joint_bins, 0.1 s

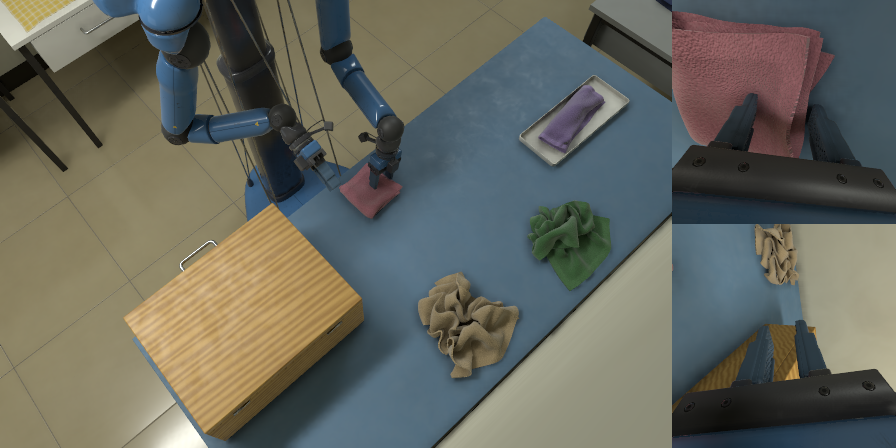R joints -45 -26 135 -44 -63 137, 410 -83 1077, 89 1 -45, 45 1 89, 27. L joints -11 -9 101 11 -86 11, 383 115 841, 6 -21 -98, -1 98 -21, 58. Torso joints 787. Base. Camera 1066 -493 2425, -37 23 -90, 63 77 -7

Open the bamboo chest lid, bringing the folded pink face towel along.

128 128 128 128 128 128 73 128 128 128 128 128 128 157 128 128 128 128
